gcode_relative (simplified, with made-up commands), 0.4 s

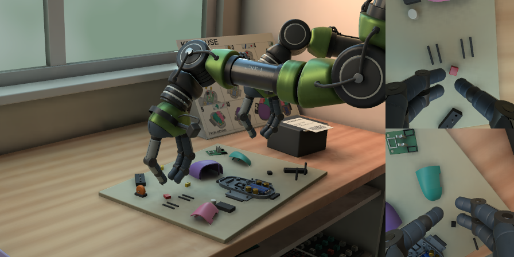R 467 -1 93, 0 0 -100, -60 -80 0, 15, tips 0 -16 145, 12 15 147, -12 15 146. L 505 292 56, -1 -1 -100, 29 96 -1, 11, tips 0 15 146, 12 -14 147, -12 -14 147. Base. Camera -137 1069 457, 58 -77 -29, -79 -61 3

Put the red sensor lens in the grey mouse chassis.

T2 G91 G1 X1.3 Y1.6 Z-1.7 A0.0 B-0.2 C0.1 S11.6
